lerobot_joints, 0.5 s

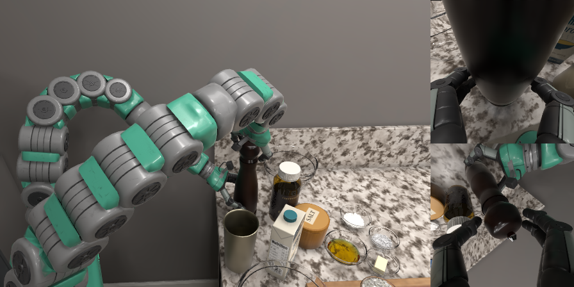R joints -29 7 14 13 -1 28 -98, 649 -4 290, 21 48 -85, -41 83 37, 70, tips 0 -45 145, 12 42 147, -12 42 147. L joints -13 5 22 32 -1 -3 36, 648 2 86, 63 -52 -57, -64 -77 -1, 83, tips 0 51 145, 12 -49 146, -12 -49 146. Camera 248 -605 772, 36 76 -55, 90 -43 0
{"right_j1.pos": -28.8, "right_j2.pos": 7.0, "right_j3.pos": 13.6, "right_j4.pos": 12.9, "right_j5.pos": -0.5, "right_j6.pos": 28.1, "right_j7.pos": -97.8, "right_grip.pos": 55, "right_thumb_x.pos": 0.0, "right_thumb_y.pos": -44.6, "right_thumb_z.pos": 145.4, "right_index_x.pos": 11.5, "right_index_y.pos": 42.5, "right_index_z.pos": 146.6, "right_middle_x.pos": -11.5, "right_middle_y.pos": 42.5, "right_middle_z.pos": 146.6, "left_j1.pos": -13.2, "left_j2.pos": 4.5, "left_j3.pos": 21.5, "left_j4.pos": 32.4, "left_j5.pos": -0.9, "left_j6.pos": -2.5, "left_j7.pos": 36.2, "left_grip.pos": 66, "left_thumb_x.pos": 0.0, "left_thumb_y.pos": 51.3, "left_thumb_z.pos": 145.4, "left_index_x.pos": 11.5, "left_index_y.pos": -48.6, "left_index_z.pos": 146.5, "left_middle_x.pos": -11.5, "left_middle_y.pos": -48.6, "left_middle_z.pos": 146.5}

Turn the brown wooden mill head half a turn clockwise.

{"right_j1.pos": -28.8, "right_j2.pos": 7.0, "right_j3.pos": 13.6, "right_j4.pos": 12.9, "right_j5.pos": -0.5, "right_j6.pos": 28.1, "right_j7.pos": -97.8, "right_grip.pos": 41, "right_thumb_x.pos": 0.0, "right_thumb_y.pos": -34.5, "right_thumb_z.pos": 145.5, "right_index_x.pos": 11.5, "right_index_y.pos": 33.0, "right_index_z.pos": 146.6, "right_middle_x.pos": -11.5, "right_middle_y.pos": 33.0, "right_middle_z.pos": 146.6, "left_j1.pos": -13.3, "left_j2.pos": 4.5, "left_j3.pos": 21.4, "left_j4.pos": 32.3, "left_j5.pos": -0.6, "left_j6.pos": -2.5, "left_j7.pos": 36.4, "left_grip.pos": 49, "left_thumb_x.pos": 0.0, "left_thumb_y.pos": 26.7, "left_thumb_z.pos": 143.6, "left_index_x.pos": 11.5, "left_index_y.pos": -28.9, "left_index_z.pos": 145.7, "left_middle_x.pos": -11.5, "left_middle_y.pos": -28.5, "left_middle_z.pos": 145.6}
